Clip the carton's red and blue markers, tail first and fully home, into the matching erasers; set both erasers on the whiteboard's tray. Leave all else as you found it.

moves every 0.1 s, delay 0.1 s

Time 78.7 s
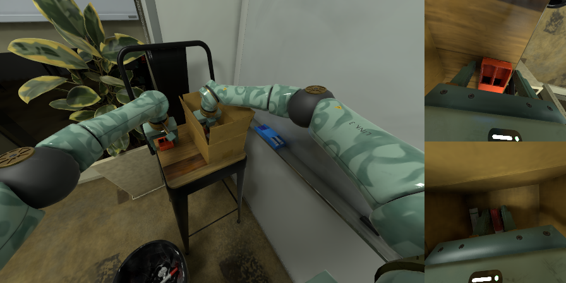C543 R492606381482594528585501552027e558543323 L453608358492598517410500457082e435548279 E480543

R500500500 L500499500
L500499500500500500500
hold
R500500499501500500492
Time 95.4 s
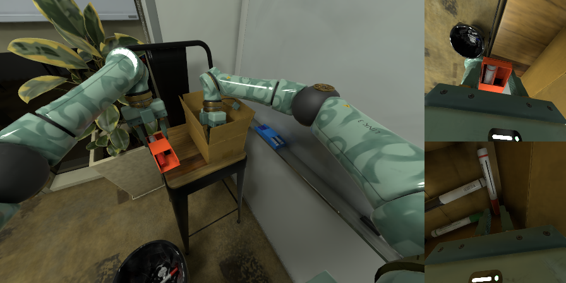C543 R502596346500594465543468415021e561542323 L456583336511598483584500554055e426544278 E479543

hold
Re498492500
Re497484500
Re496480500
Re497481499
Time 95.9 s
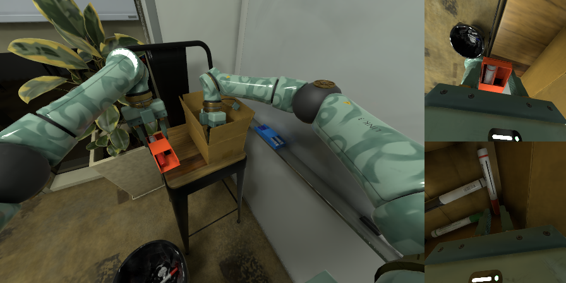C543 R502597347500594465543468415021e560539323 L456583336511598483584500554055e426544278 E479543

Re496480498 L500499500
Re494481498
hold
hold
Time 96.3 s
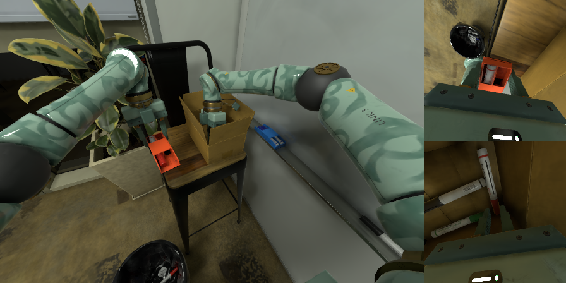C543 R502597347500594465543468415021e558529322 L456583336511598483584500554055e427544278 E479543

hold
R501507497499501500500
R501514494
R501514494499501499500
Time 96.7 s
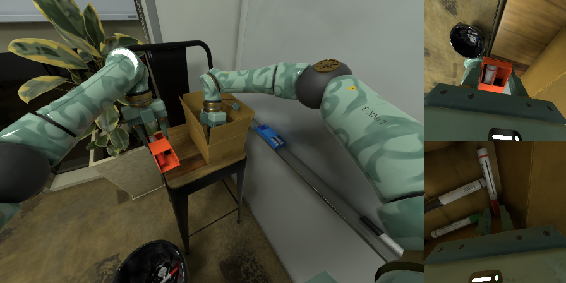C543 R503599346500593464542468415021e558531322 L456583336511598483584500554055e426544278 E480543

R501511495
R501510496
R501509497
R499506502502500501500
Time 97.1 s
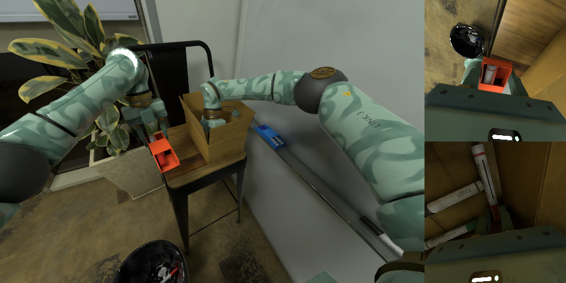C543 R503604344500593464541467415021e559534322 L456583336511598483584500554055e426544278 E480543

R497502506503500502500
R496499509503500502500
R496500509504500502500
R497502506507500503500
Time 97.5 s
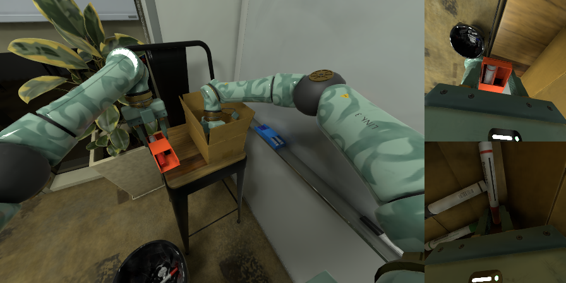C543 R502605347498594467542471414021e558535322 L456583336511598483584500554055e426544278 E479543

R499503503509500504500
R500501501507500503500
hold
hold
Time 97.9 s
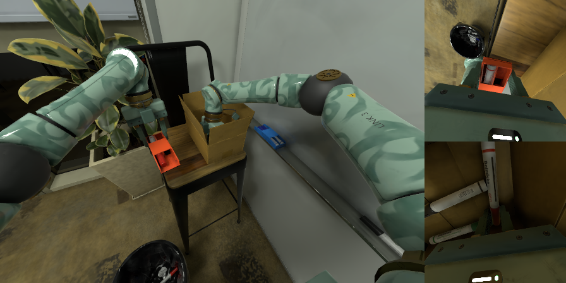C543 R501606348494597477543481412021e562534322 L456583336511598483584500554055e426544278 E479543

R500499499500500501490
hold
R500500499500500500500
hold
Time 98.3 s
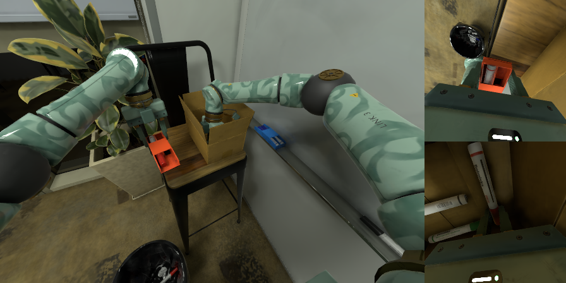C543 R501606348493597477543482412017e563534322 L456583336511598483584500554055e426544278 E480543

R500500499500500500492
hold
hold
R499489501
R498477503
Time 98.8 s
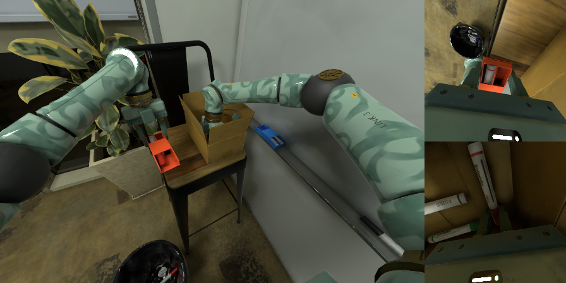C543 R501606348494597477543482412017e563534322 L456583336511598483584500554055e426544278 E479543

R498464505
R497457506e493475496
R496451508501500500500
R496448508503500501500
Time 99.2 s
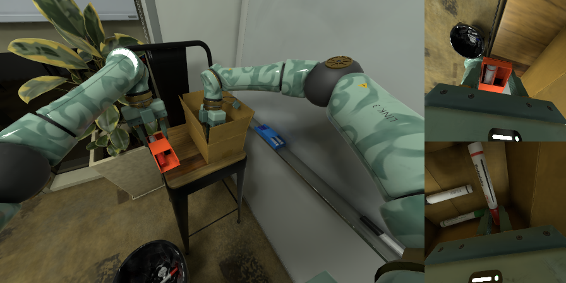C543 R500590351493597477543482412017e560524321 L456583336511598483584500554055e427544278 E479543

R496447508505500502500
R496448507507500503500
R496452501508498503500
R496458493508494502500
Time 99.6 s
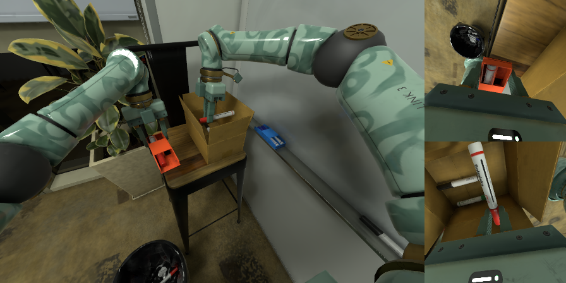C543 R498568355490598485544491411017e560513317 L456583336511598483584500554055e427544278 E479543

R497471478508483499500
R498485463508472494500
R499494453508466492500
R499498449508465493500
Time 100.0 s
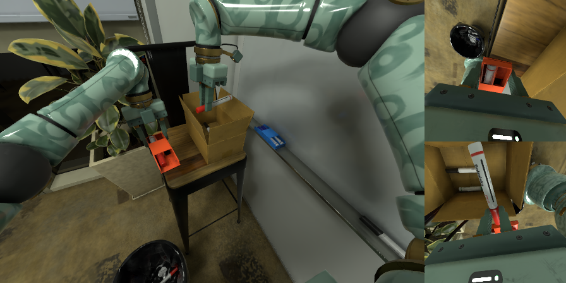C543 R496558344497600496569499427017e563504313 L456583336511598483584500554055e427544278 E479543

R499500448509465494500
R499501448510466495500
R498503450510467497500
R498505451510468499500
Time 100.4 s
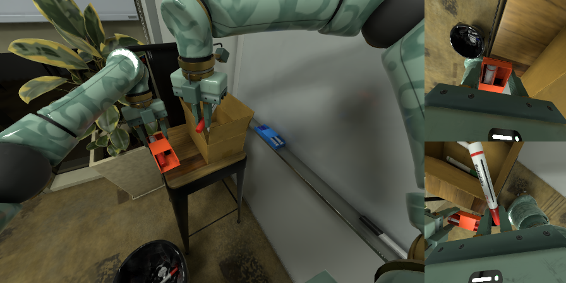C543 R496558322504599511595500470017e566498309 L456583336511598483584500554055e427544278 E479543

R499506452509468500500e502489492
R499505456508471500500e499491493
R499503472505482500500e498495496
R499502489502493500500
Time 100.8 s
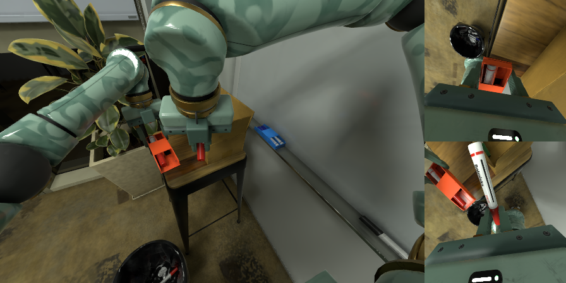C543 R495560305497597524599500510017e566494307 L456583336511598483584500554055e427544278 E479543

R500500498
hold
hold
hold
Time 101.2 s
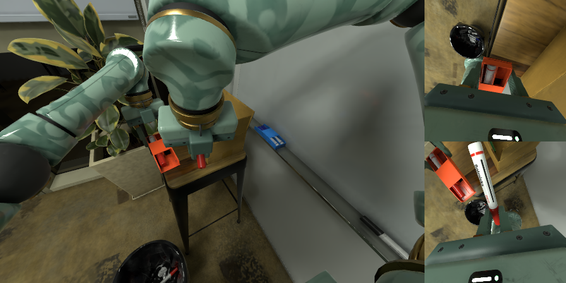C543 R495560302496597526599500516017e566493306 L456583336511598483584500554055e426544278 E479543

R491512490484488494500
R482524480470477489500
R480528480466474488500
R484526484471477490500
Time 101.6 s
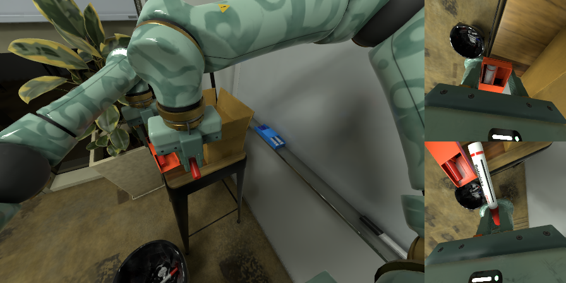C543 R490567297504600498593497538017e560499311 L456583336511598483584500554055e426544278 E479543

R490524491483486494500
R494523498
R495517505
R493511510501500501500
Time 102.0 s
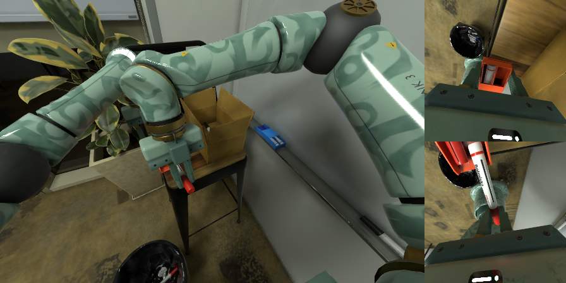C543 R486577294514596478585500553017e549510315 L456583336511598483584500554055e426544278 E480543

R492506512502500502500
R492505512503501502500
R491503513
R490502512501501501500
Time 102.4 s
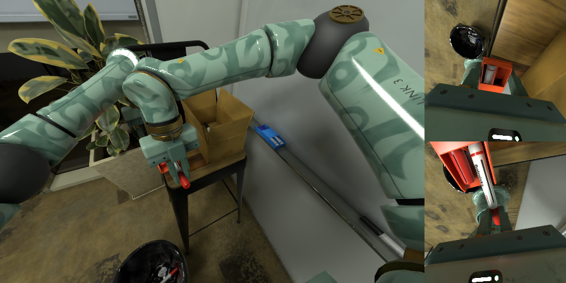C543 R482580300511598481585500553017e547512316 L456583336510598484584500554055e426544278 E480543

R490501513501501500500
R491501513501501500500
R494500508
hold
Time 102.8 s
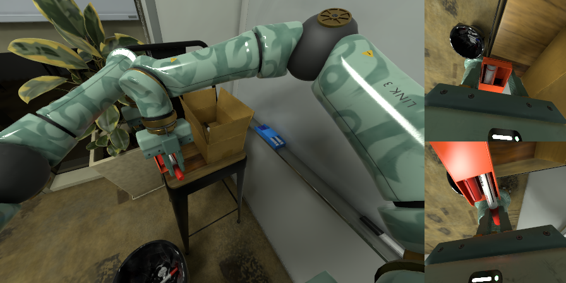C543 R478580306511598482586500551017e543513315 L456583336510598484584500554055e426544278 E479543

hold
hold
R501500499500500500514
hold
hold
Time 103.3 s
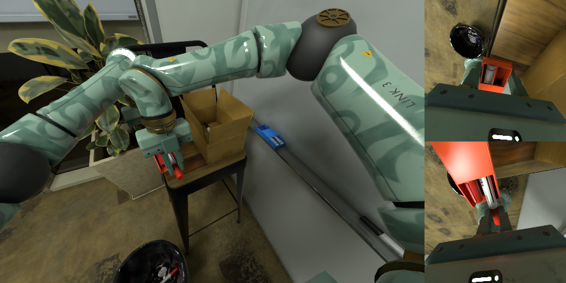C543 R478580306510598482586500551031e543513315 L456583336511598484584500554055e426544278 E480543

hold
hold
hold
R504500493503500502500
R510501483509499505500
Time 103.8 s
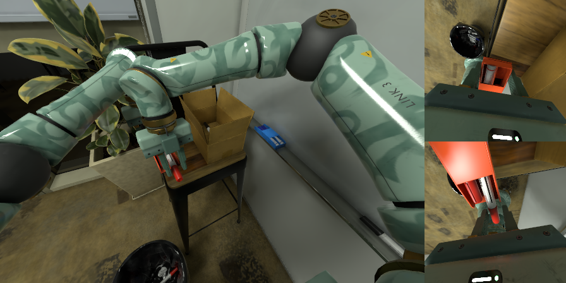C543 R478580305510598483586500551031e544512316 L456583336511598483584500554055e427544278 E479543

R514501477513499508500
R515501475514499509500
R512501479510499507469
R506500489
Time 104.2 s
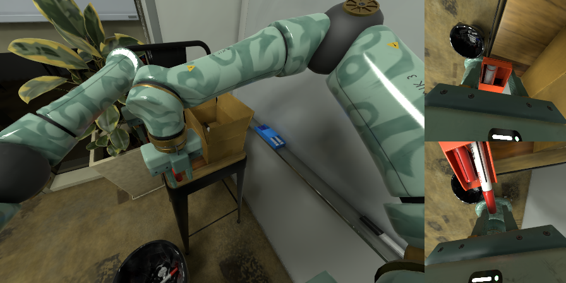C543 R484581296499600501585500553031e552508315 L456583336511598483584500554055e426544278 E479543

R500500499501500501500
R496500507501500500500
R494499511503500501500
R492499512504500502500
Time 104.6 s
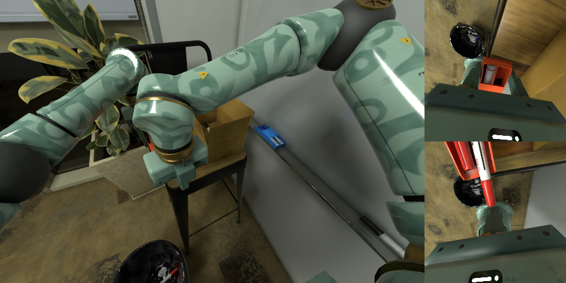C543 R484581297497600504585500553000e552508315 L456583336511598483584500554055e426544278 E479543

R491499513505500503500
R491499513505500504500
R490499516506500504500
R490499520508500505500
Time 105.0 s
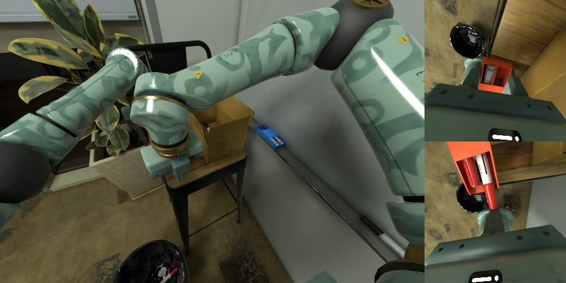C543 R480581302493599511585500553000e551508315 L456583336511598483584500554055e426544278 E480543

R490499519507500504500
R492499515504500503500
R493499511502500502500
R494499510502500501500
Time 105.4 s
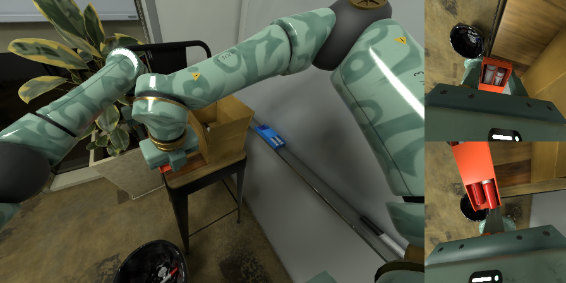C543 R476581309488598519585500553000e550508315 L456583336511598484584500554055e426544278 E479543

R496500507
hold
R498499502
hold
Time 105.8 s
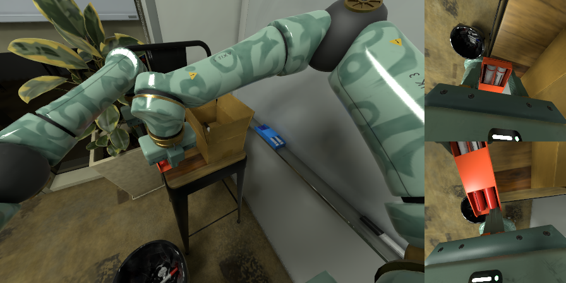C543 R475581312488597519585500553000e550509315 L455583336510598484584500554055e426544278 E480543

hold
hold
R503498492504500503500
R507497484506500504525
R506497485
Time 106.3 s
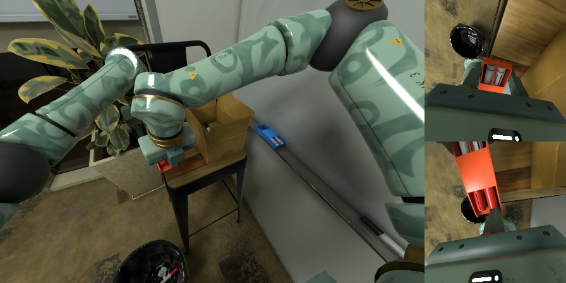C543 R475581310486596522585500553000e551507314 L456583336511598484584500554055e427544278 E480543

R500498492501500501540
R497500496500500500526
R498500496500500500527
R498499495
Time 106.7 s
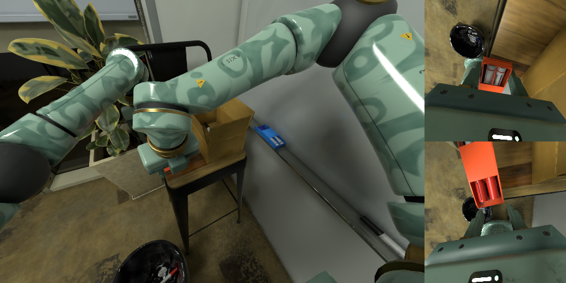C543 R475581307484596525585500553066e550507314 L456583336511598483584500554055e427544278 E480543

R497499497
R494500505
R491500513
R490499516e495500499
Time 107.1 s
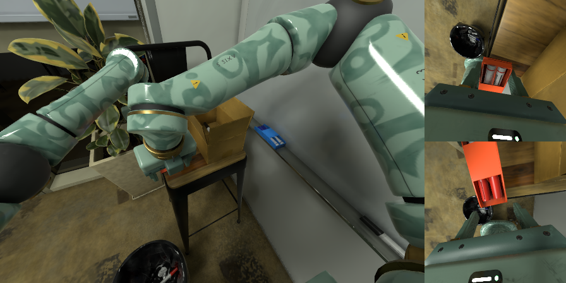C543 R473581308484596525585500553076e548507314 L456583336511598483584500554055e426544278 E480543

R489499517
R489499517
R490499515
R494499509
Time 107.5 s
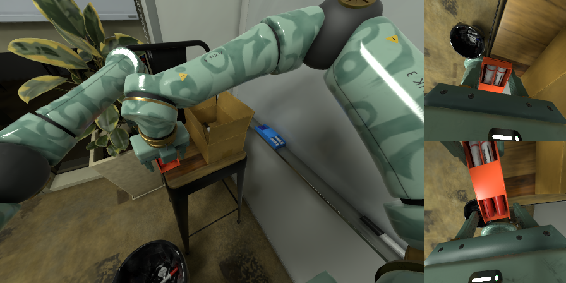C543 R469580315484596524585500553076e545508314 L456583336511598483584500554055e426544278 E480543

R498499503
hold
R500499499501500500468
hold
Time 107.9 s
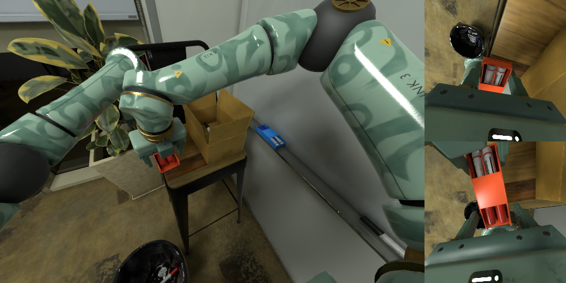C543 R468580317484596524585500553076e545508314 L456583336511598483584500554055e426544278 E479543

R500500499500500500500
hold
hold
R500499500
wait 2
L501499499501500500527
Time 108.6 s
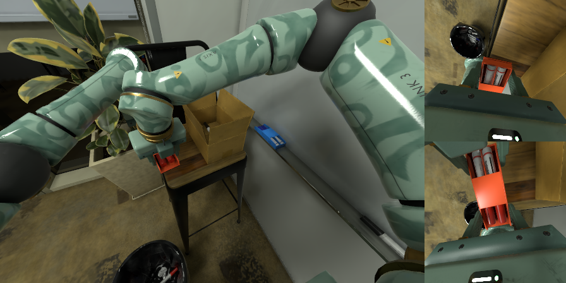C543 R468580317485596525585500553055e545508314 L456583336511598483584500554055e427544278 E479543

hold
hold
hold
L498490503
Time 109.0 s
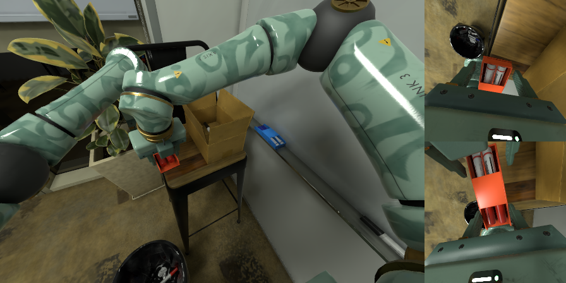C543 R467580317485596525585500553055e545508314 L456583336511598484584500554082e426544278 E479543

L495473508
L489468506501499501500
L482477498503496503500
R502495495 L473489490505493504500
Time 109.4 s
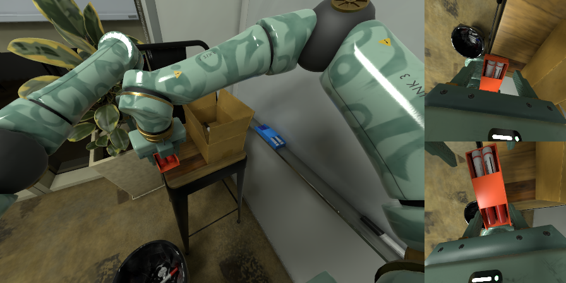C543 R467580317484596525585500553055e545508314 L452573338510598485584500555082e426536278 E479543

R507487490 L469496483506491505500
R513475491 L471499479507490505500
R519465498 L475500477507490506500
R522460505 L481500479505489505500
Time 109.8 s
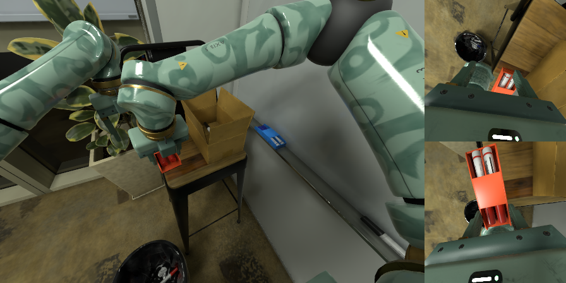C543 R471573315484596525585500553055e551503312 L440572331504600496576500566082e406539269 E479543

R523460509 L489500482502487502500
R522463515 L496500484501485501500
R521469522 L500500484500484500500
R520478531500501500500 L502499484499484500500
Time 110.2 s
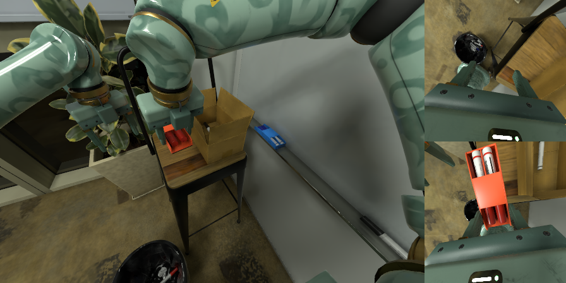C543 R480559318484596525585500553055e560498310 L436572324500600500563500578082e399538265 E479543

R519487542500502500500 L504499484499484500500
R518493550501503500500 L505499484500484500500
R518497553 L505500484500484499500
R517499554501502500500 L504499487499488499500
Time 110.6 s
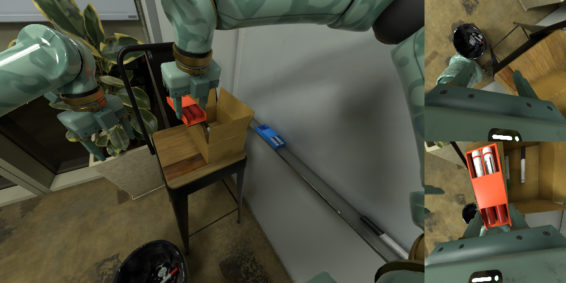C543 R489552338485596524586501551055e568500310 L437572317500600500540500592082e394534260 E479543

R517500555501503500500 L502499493499494500500
R518500554
R519499553501502500500
R521499551501503500500
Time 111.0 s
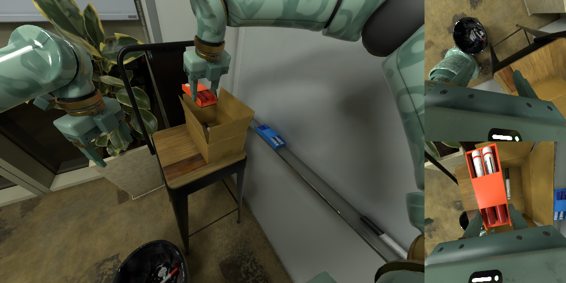C543 R497552362486596525588501548055e567504313 L438572314500600500531500595082e393533259 E479543

R524500548
R529499545501503500500
R534499542501503500500
R539499539501503500500
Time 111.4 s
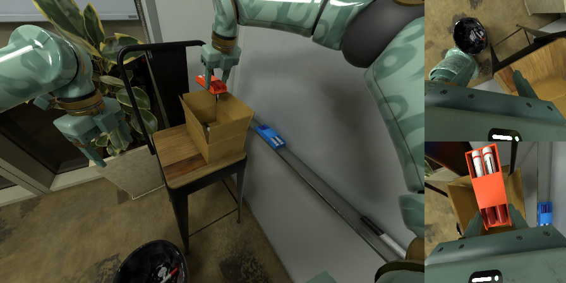C543 R507552380486596525589501545055e565508315 L438572314500600500532500595082e393533259 E480543

R544499536502504500500
R544503532501504499500
R541508528501504499500
R532516522501503499500
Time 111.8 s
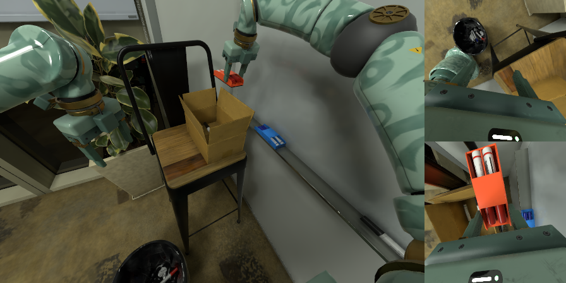C543 R527553397488596526592501540055e562514318 L438572314500600500532500595082e393533259 E479543

R524524516501502499500
R515533510501501499500
R508541505501500499500
R503547502501500498500
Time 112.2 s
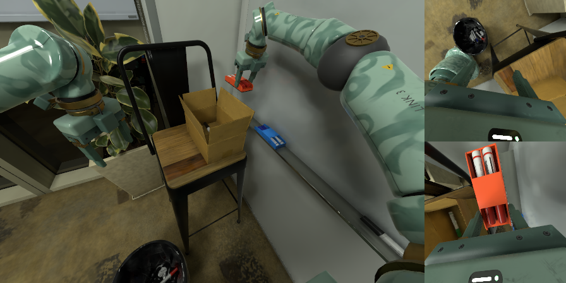C543 R536566403490596527593499538055e565522320 L438572314500600500532500595082e393533259 E480543

R501549500501500498500
R501549500
R501549500501500499500
R501538499501500499500
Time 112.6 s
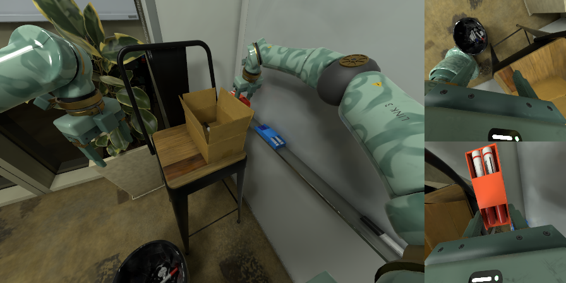C543 R537587404492596528592496538055e569532322 L438572314500600500532500595082e393533259 E480543

R500517499
R500501499501500500500
hold
hold
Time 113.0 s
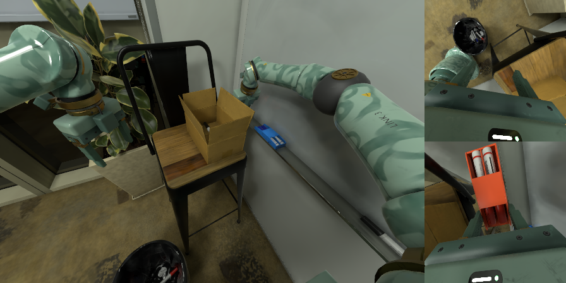C543 R537595404493595529592495538055e569534322 L438572314500600500532500595082e393533259 E479543

R513508506504501493500
R525515512507501487500
R525517512507500487500
R520515509506500490500
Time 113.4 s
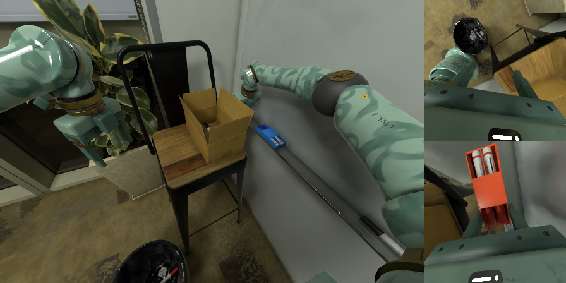C543 R544599407505594535591482537055e569536322 L438572314500600499532500595082e393533259 E479543

R513512505504501494500
R508510502502501497510
R504506501501500499508
hold
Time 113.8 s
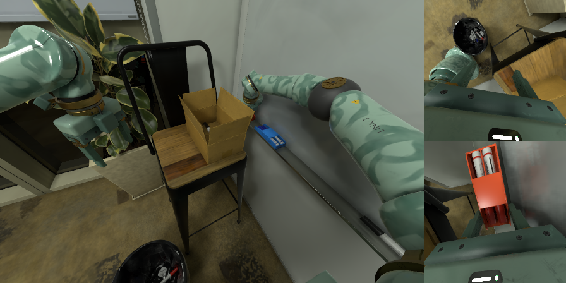C543 R549605409513591539590473535065e568539322 L438572314500600500532500595082e393533259 E479543

hold
R499497499
R497488495e502487499
R493479493500500501469e506481497
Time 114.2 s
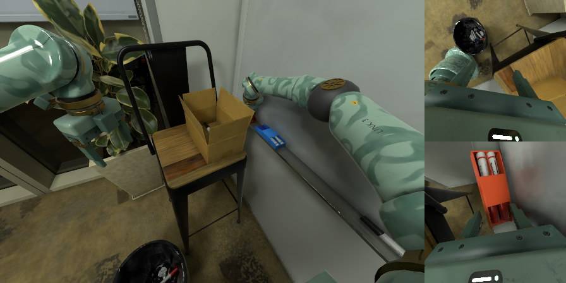C543 R548604409512591539590473535063e569536322 L438572314500600499532500595082e393533259 E480543

R483482500500499508500
R473494508500498515476
R471505512500498516500
R478511510501499513491
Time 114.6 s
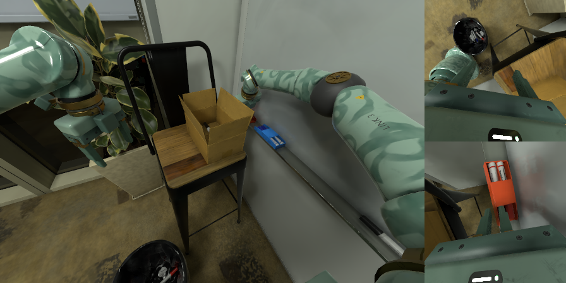C543 R540599410499592539592486537009e566538322 L438572314500600499532500595082e393533259 E480543

R488518505501500508500
R498522503501500502500
R508516504502500495500
R513506505504500491500
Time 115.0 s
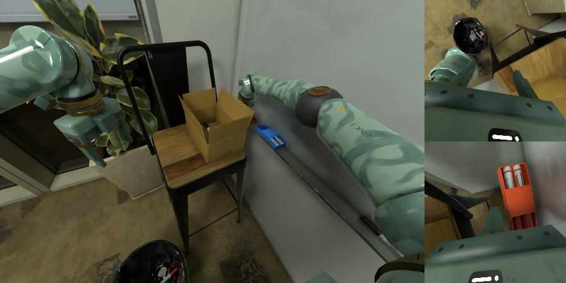C543 R536608413491591540593493537000e561545322 L438572314500600500532500595082e393533259 E479543

R510500503503500493500
hold
hold
hold
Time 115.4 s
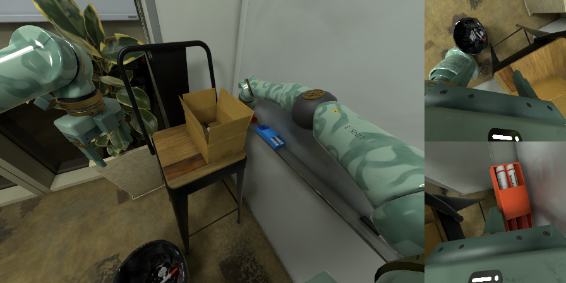C543 R539608414498590543592484536000e561545323 L438572314500600500532500595082e393533259 E479543

hold
R502499500501500499500
R504499501
R505499501501500498500
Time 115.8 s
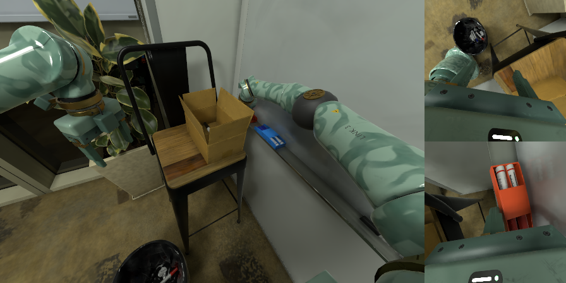C543 R540608414499590543592483536000e562544323 L438572314500600500532500595082e393533259 E480543

R505500501501500497500
R505499502501500497500
R506499502501500497500
R508499502502500497500
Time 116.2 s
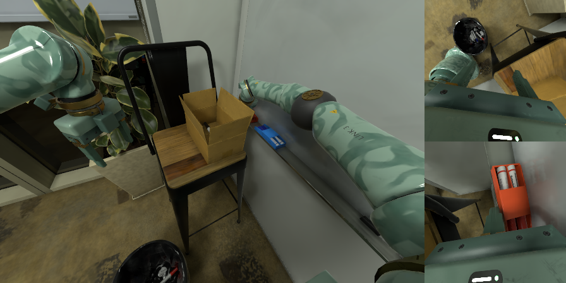C543 R542608415503590544591479536000e561545322 L438572314500600499532500595082e394533259 E480543

R508498502502500497500
hold
R504498501500501500500
R501499499500500501500
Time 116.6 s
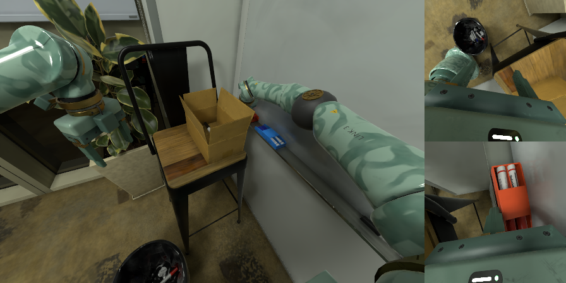C543 R542608415504589545590478537000e561545323 L438572314500600500532500595082e394533259 E480543

R501499499
hold
hold
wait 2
R496481498498501504500
